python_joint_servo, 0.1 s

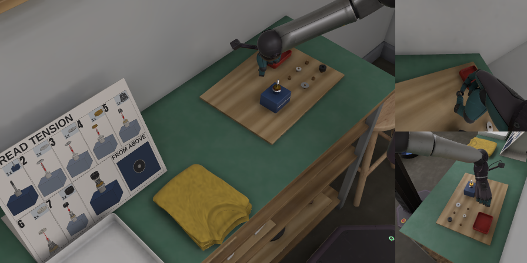R joints 30 89 60 78 60 -73 -63, 652 -41 40, -1 0 -100, 57 -82 0, 5, tips 18 33 106, 18 59 108, 6 45 62, -10 43 56, -22 41 51. Torso joints 803. Base. Camera -57 991 1186, 45 -46 -76, -72 -69 0
arm.servo_j([0.526, 1.560, 1.040, 1.369, 1.041, -1.277, -1.099])
arm.gripper.move(0.005)
arm.move_thumb(0.018, 0.033, 0.106)
arm.move_index(0.018, 0.059, 0.108)
arm.move_middle(0.006, 0.045, 0.062)
arm.move_ring(-0.010, 0.043, 0.056)
arm.move_little(-0.022, 0.041, 0.051)
torso.move(0.803)
base.move(0.000, 0.000, 0.000)

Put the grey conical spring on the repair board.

arm.servo_j([0.520, 1.587, 1.026, 1.348, 1.015, -1.259, -1.086])
arm.gripper.move(0.000)
arm.move_thumb(0.019, 0.036, 0.104)
arm.move_index(0.020, 0.054, 0.105)
arm.move_middle(0.006, 0.044, 0.063)
arm.move_little(-0.021, 0.041, 0.051)
torso.move(0.804)
